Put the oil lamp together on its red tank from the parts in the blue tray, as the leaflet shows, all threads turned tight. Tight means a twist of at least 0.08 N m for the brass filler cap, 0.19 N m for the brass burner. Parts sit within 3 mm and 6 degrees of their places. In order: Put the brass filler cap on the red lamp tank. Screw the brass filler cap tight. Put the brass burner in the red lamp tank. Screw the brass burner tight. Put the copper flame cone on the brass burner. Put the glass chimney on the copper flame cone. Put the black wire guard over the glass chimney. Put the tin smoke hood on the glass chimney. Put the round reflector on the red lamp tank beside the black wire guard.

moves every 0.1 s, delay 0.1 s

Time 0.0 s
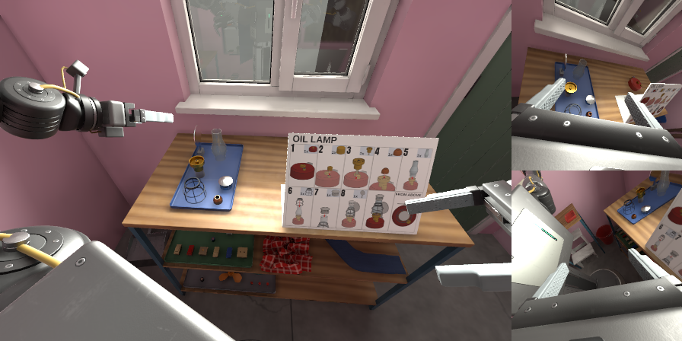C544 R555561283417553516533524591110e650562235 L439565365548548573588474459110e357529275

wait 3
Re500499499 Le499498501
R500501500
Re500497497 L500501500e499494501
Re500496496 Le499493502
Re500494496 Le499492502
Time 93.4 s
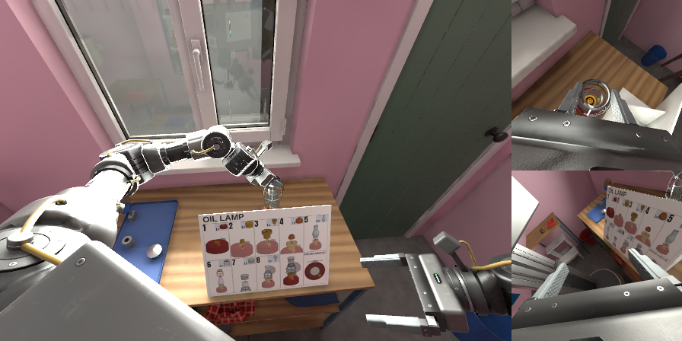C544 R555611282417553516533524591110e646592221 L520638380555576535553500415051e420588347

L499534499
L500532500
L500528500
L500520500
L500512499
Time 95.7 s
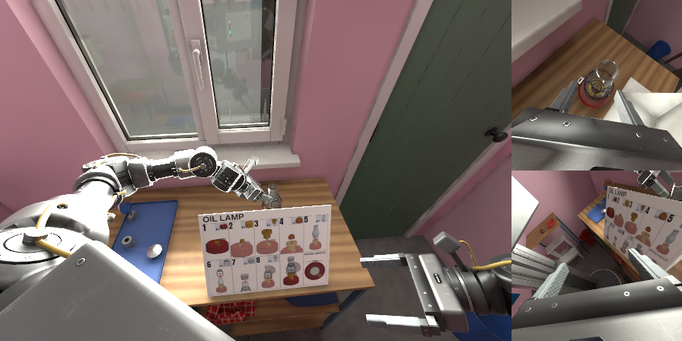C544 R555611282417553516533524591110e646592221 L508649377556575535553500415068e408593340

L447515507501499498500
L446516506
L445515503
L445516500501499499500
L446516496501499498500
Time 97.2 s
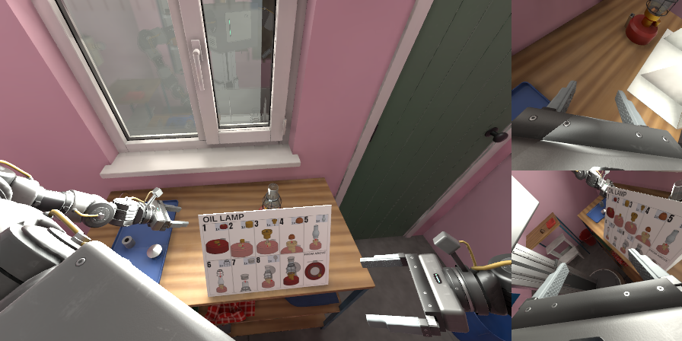C544 R555611282417553516533524591110e646592221 L428673364559570540556500417072e367569312

L460516464501499499500
L461515462501499499500
L465514463501499498500
L471513466
L478510472
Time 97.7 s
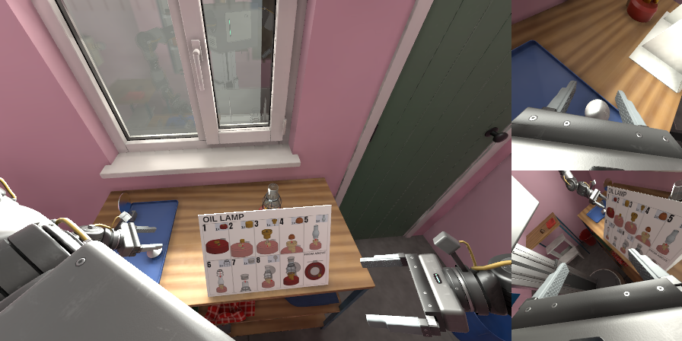C544 R555611282417553516533524591110e646592221 L407681345560568542557500418072e365571307

L486506481
L492504488
L496502495
hold
hold
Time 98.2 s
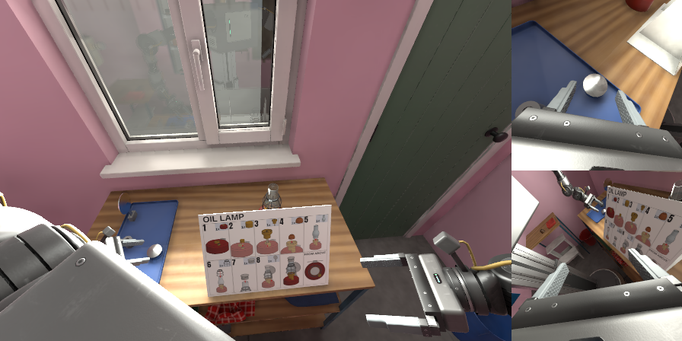C544 R555611282417553516533524591110e646592221 L400684336561567542557499418072e364575304

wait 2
L502502501
L504505503e502507502
L507509505e503511502
L509513508501500500500e504514501
L510515508
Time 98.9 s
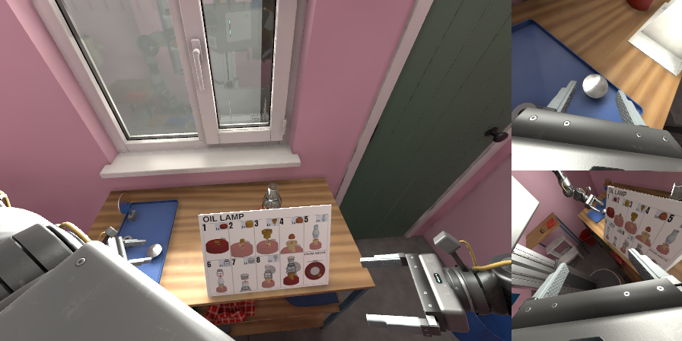C544 R555611282417553516533524591110e646592222 L402686337561567542557500418072e365577305

L510515508
L508511506
L505507504
L503503501
hold
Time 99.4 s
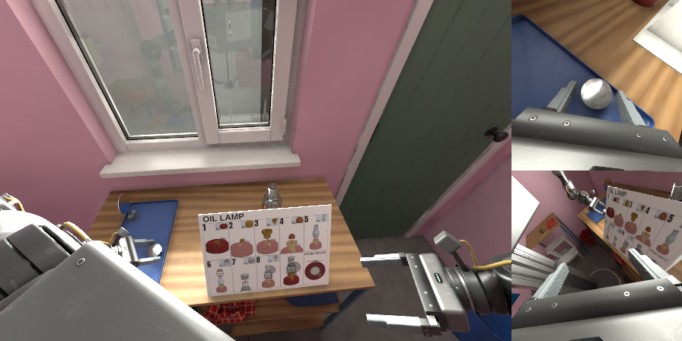C544 R555611282417553516533524591110e646592221 L406692340561567543557500418072e367583304

hold
L499500500500500500460
L500500500500500500460
L500500500500500500460
L500499500500500500460
L500499500500500500460
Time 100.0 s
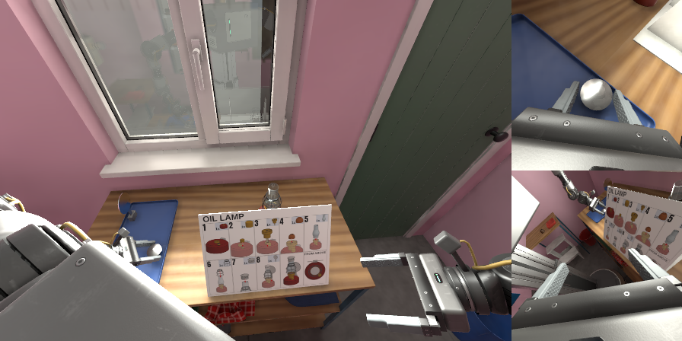C544 R555611282417553516533524591110e646592221 L406693341561567543557500418055e367583304

L500500499500500500490
L500500499500500500490
L500500500500500500490
hold
L500500500
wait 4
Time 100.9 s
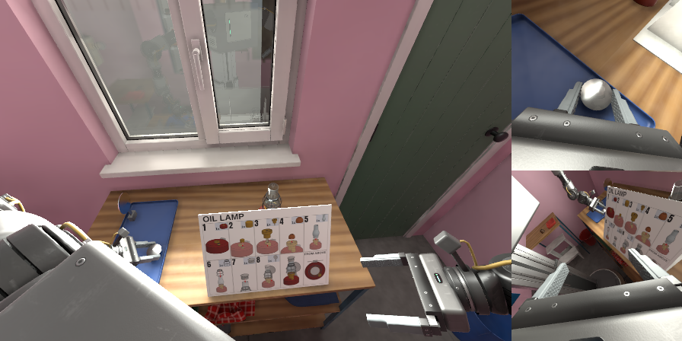C544 R555611282417553516533524591110e646592222 L406692340561567543557500418052e367583304

L500496500
L500491500
L501484501
L504479502
L511476508
L520476515500501499500
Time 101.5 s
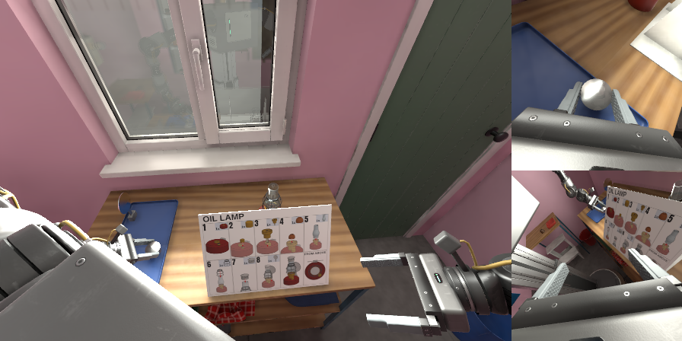C544 R555611282417553516533524591110e646592221 L407687341561567543558500418052e366577306

L530476522
L538474526
L542472527
L543471526500501500500
L542470524
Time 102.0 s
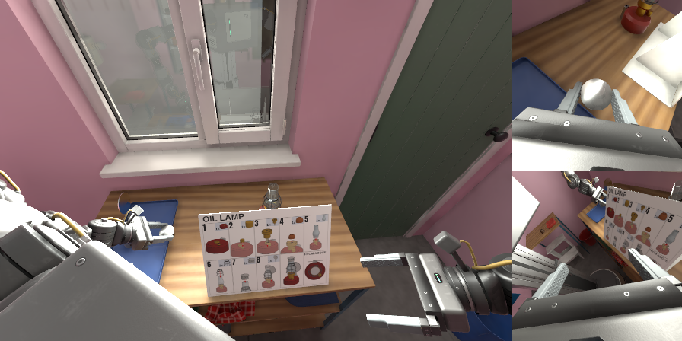C544 R555611282417553516533524591110e646592221 L423674352561566543557500418052e366567310

L542469523
L543468522500501500500
L543468521
L544468520
L546468519
